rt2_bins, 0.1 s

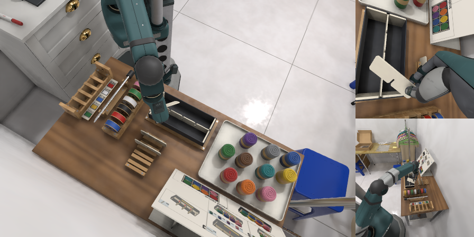R 99 614 912, 4 -44 -90, -2 90 -45, 0, tips 15 38 123, 21 51 125, 4 51 125. Base. Camera 193 927 1632, -20 -33 -92, -93 37 7

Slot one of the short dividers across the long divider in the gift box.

0 121 131 129 137 126 139 255 128 128 128 128 128 128 128 128 128 128 128 128
